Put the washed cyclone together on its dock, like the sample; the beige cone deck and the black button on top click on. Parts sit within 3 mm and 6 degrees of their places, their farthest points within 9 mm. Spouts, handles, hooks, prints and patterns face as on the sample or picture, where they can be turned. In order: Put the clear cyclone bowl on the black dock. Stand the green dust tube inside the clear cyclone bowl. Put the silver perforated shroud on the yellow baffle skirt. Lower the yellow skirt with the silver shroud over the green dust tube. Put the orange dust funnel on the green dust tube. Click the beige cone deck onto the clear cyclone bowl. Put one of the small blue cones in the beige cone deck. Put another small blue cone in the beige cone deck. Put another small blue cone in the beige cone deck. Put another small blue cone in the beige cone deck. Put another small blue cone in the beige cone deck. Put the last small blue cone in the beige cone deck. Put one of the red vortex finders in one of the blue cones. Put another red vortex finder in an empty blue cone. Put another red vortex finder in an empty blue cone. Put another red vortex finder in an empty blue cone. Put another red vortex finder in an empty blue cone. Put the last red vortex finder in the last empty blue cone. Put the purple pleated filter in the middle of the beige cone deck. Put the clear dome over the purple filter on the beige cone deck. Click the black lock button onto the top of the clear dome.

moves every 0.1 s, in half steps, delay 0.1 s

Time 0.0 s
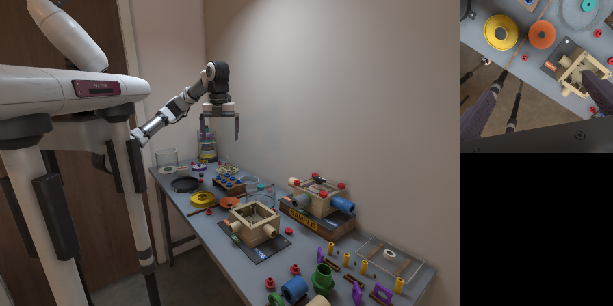C519 R490552436499600500599501486110e435527499

hold
R500496500
R500484500e500484500
R500466500e500466500
R500452500e500452500
R500444500e500448497
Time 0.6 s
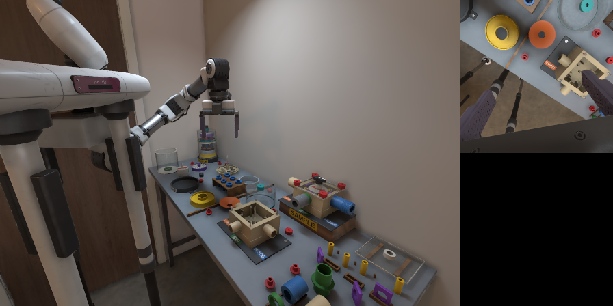C519 R490547436499600500599501486110e435521499

R500446500e500450497
R500452500e501454499
R500456500e500456500
R500458500e500458500
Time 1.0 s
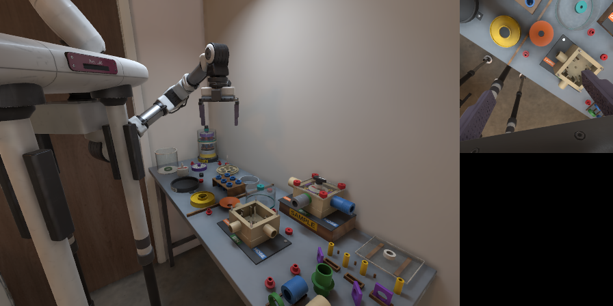C519 R490536436499600500599501486110e435511499

R500460500e500458500
R500468500e500462503
R500480500e501472504
R500494500
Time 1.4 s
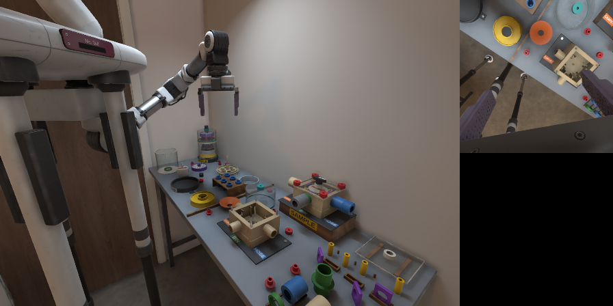C519 R489528436499600500599501486110e435504499

hold
hold
hold
hold
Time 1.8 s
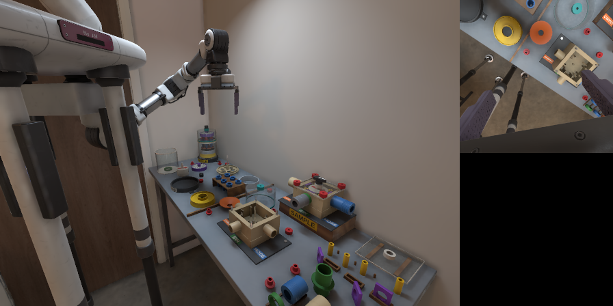C519 R490528436499600500599501486110e435504499

B496497500
B487489500
B475479500
B466471500
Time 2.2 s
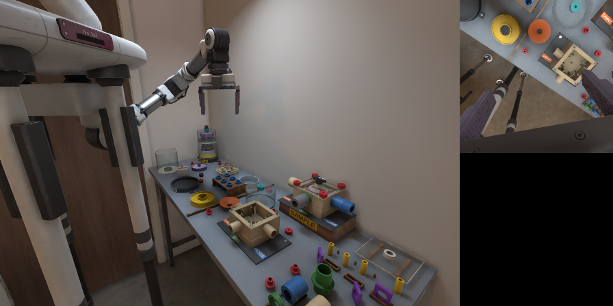C519 R492528431499600500599501486110e439504494

B463469500
B466471500
B474478500
B486488500
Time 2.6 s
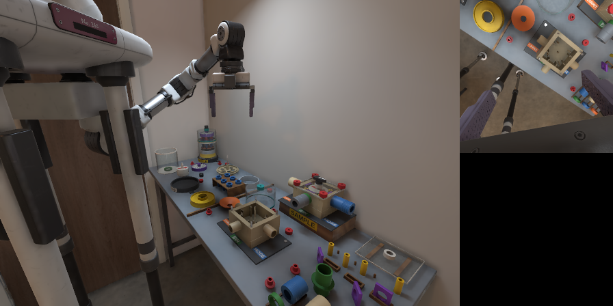C519 R503528415499600500599501486110e449504479

hold
hold
hold
hold
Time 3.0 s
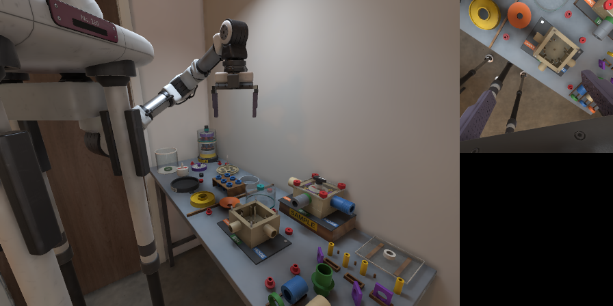C519 R503528415499600500599501486110e449504478

hold
hold
hold
hold
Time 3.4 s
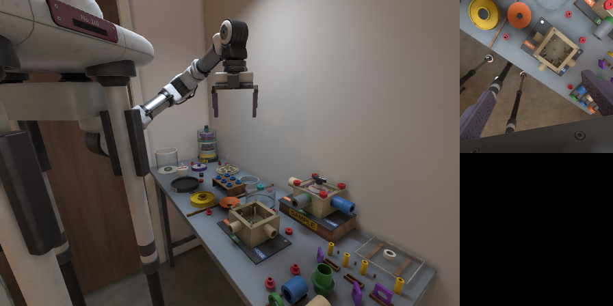C519 R503528414499600500599501486110e449504478

R489506517500500500460
R477514536500498500460
R463522559500498500460
R455528570500498500500
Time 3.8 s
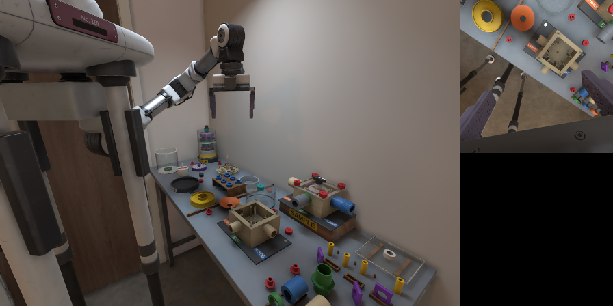C519 R499531421499600500599501487110e444506483

R448530580e412512554
R444534587501498501460e398508551
R441534593501498501460e386506546
R439536594500498500460e385518542
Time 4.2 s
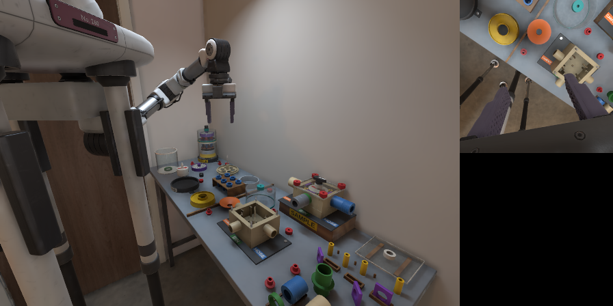C519 R488537438499600500599501488056e424510494

R438536596500498500469e379512530
R438536593e380512520
R438536593500498503500e381504508
R441538593e387508502
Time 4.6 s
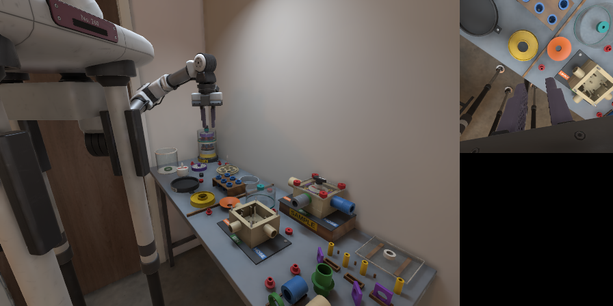C519 R475545457499600499599500489025e399512499

R441536593501498501500e395518499
R442536592e398512490
R442536592e405516486
R441536593501498501500e409508479
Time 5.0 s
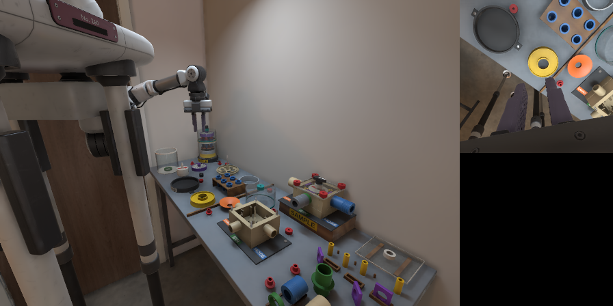C519 R463553477499600499600501490025e378515497

R441536590e416506475
R441536590500498500500e427516477
R442536592500498500500
R441538593e443518478
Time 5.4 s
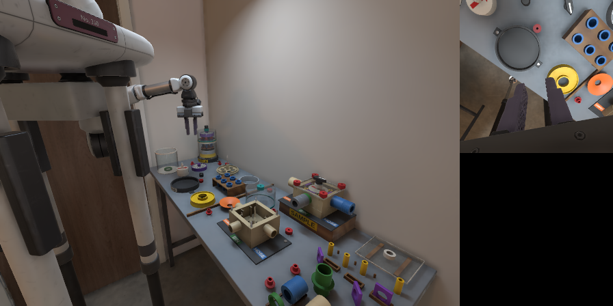C519 R450560495499600499600501491025e362520493

R441538593501498501500e446500473
R439538592e457506478
R442538592501498501500
R441542593500498500500
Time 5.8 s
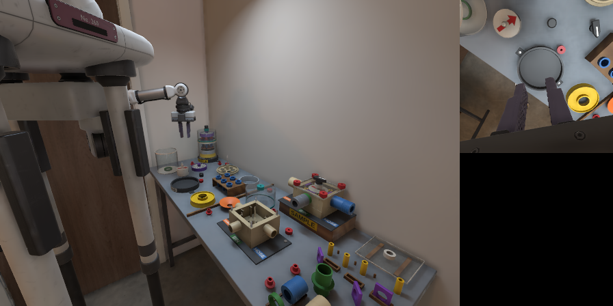C519 R438568514499600499600501493025e353522489

R441542593
R441542590501498499500
R444542587503496500500
R446542584
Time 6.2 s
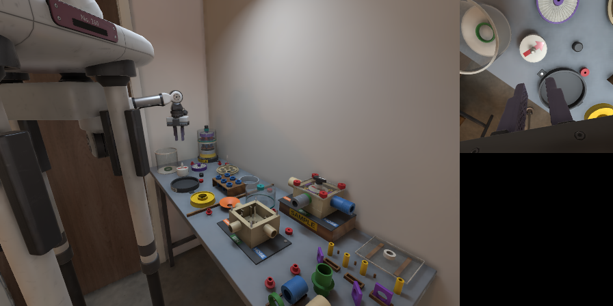C519 R426577533500600499600500494025e349529488

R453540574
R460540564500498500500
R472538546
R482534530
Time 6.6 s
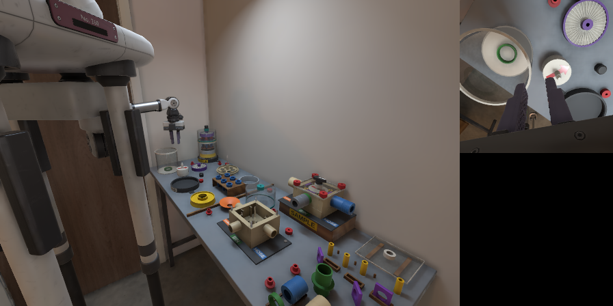C519 R417586546500600499600500496025e349534489

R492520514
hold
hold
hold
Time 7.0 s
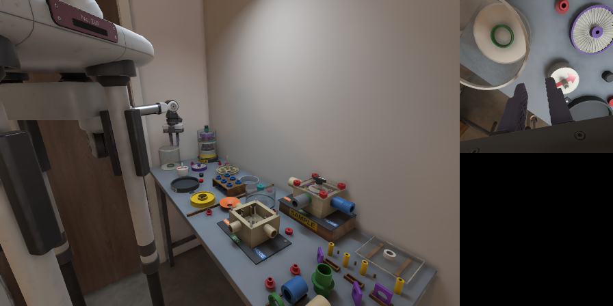C519 R416588548499600499600501496025e349535489

R502496518500496500500
R504492540500494500500
R504490554500492500500
R504494557500490500500
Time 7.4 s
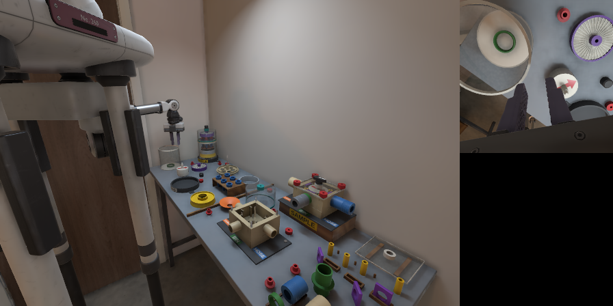C519 R417587554499600499600501499025e353534491

R502502549501490499500
R501510537501492499500
R500510520
R500504506501498501500
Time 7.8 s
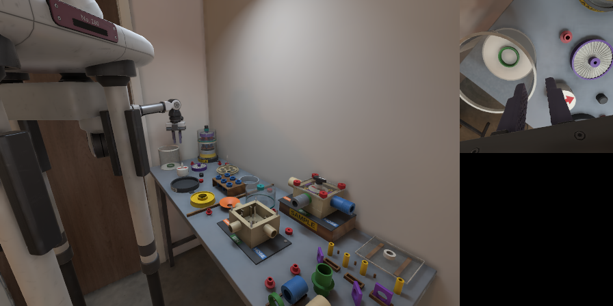C519 R417588562500600499600500505025e358535494

R500500500
hold
R500500503500498500500
R500496511500490500500
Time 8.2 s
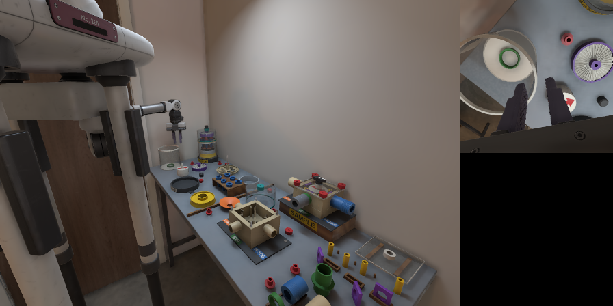C519 R417588563499600500600501506025e358535494

R499494521500482500500
R499500524500478500500
R498506520500478500500
R499506513500484500500
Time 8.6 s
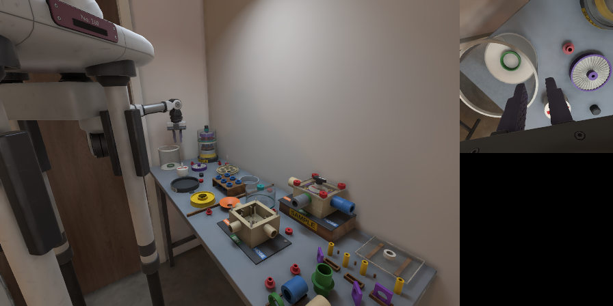C519 R417588567499600499598501519025e361535496

hold
hold
hold
R500522500
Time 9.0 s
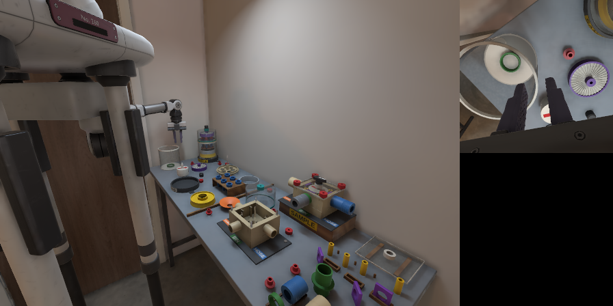C519 R417588567499600499597501523025e362535496

R500544500
R499552499
R499542501
R500532500
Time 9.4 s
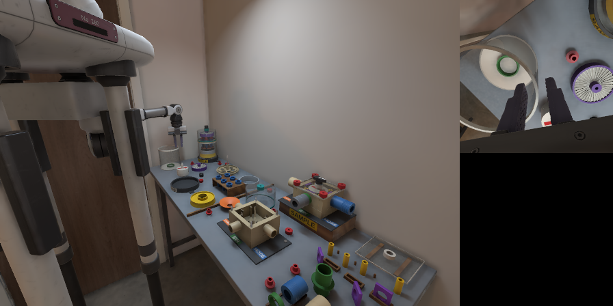C519 R417597567499600499597501522025e361539496

R500524500
R500516500
R500510500
hold
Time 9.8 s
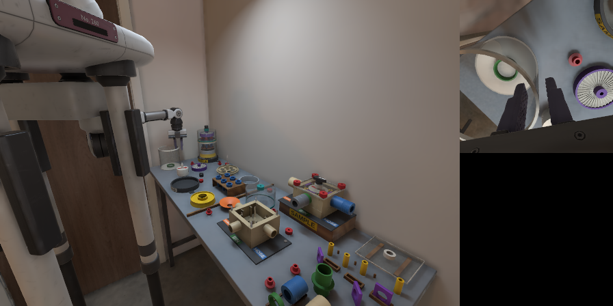C519 R417601567499600499597501522025e361541496

hold
R500500500500500500476
hold
hold
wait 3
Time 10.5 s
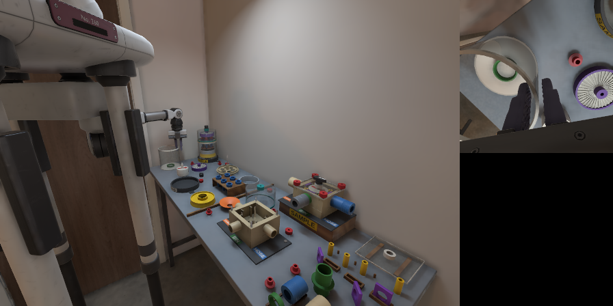C519 R417601567499600499597501522004e361541496

hold
hold
R500486500
R501470496
R507450481500502500500
